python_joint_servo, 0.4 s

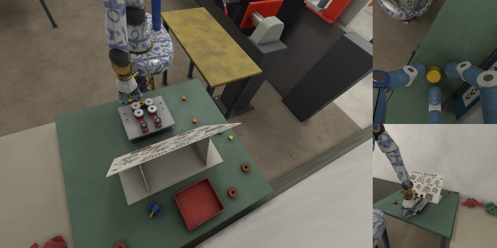R joints 23 24 -3 138 4 19 -31, 338 -133 23, 0 0 -100, 100 4 0, 32, tips 0 -24 147, 21 12 147, -21 12 147. Torso joints 575. Base. Camera 914 -191 725, -42 31 -85, 42 90 12
arm.servo_j([0.399, 0.415, -0.050, 2.402, 0.063, 0.323, -0.548])
arm.gripper.move(0.032)
arm.move_thumb(0.000, -0.024, 0.147)
arm.move_index(0.021, 0.012, 0.147)
arm.move_middle(-0.021, 0.012, 0.147)
torso.move(0.575)
base.move(0.000, 0.000, 0.000)

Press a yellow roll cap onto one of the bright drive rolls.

arm.servo_j([0.397, 0.430, -0.051, 2.403, 0.063, 0.305, -0.544])
arm.gripper.move(0.017)
arm.move_thumb(0.000, -0.016, 0.147)
arm.move_index(0.015, 0.008, 0.147)
arm.move_middle(-0.015, 0.009, 0.147)
